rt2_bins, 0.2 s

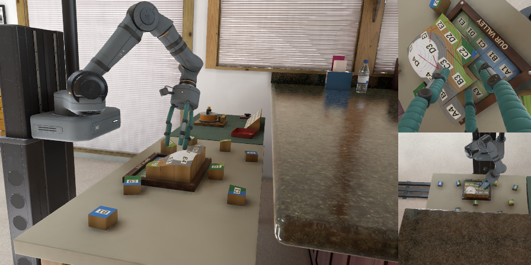R 442 8 86, 0 -48 -88, -100 0 0, 60. Base. Camera 726 -951 361, -21 95 -23, 97 22 4

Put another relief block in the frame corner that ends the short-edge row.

0 133 139 147 133 129 130 136 128 128 128
